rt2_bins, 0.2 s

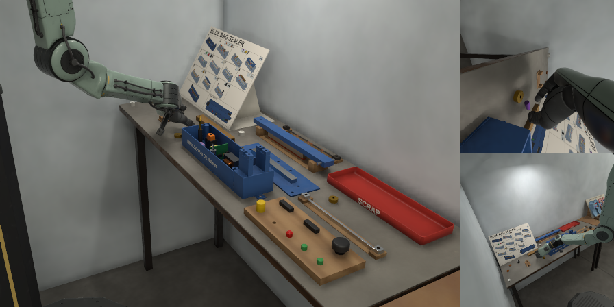R 536 206 37, 76 11 -64, -15 99 0, 15, tips 19 32 149, 20 80 150, 8 52 90, -13 49 79. Base. Camera -225 -1154 671, 51 74 -43, 83 -56 2

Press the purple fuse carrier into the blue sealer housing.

0 130 130 120 128 124 128 222 128 128 128 128 128 128 128 128 128 128 128 128 128 128 128
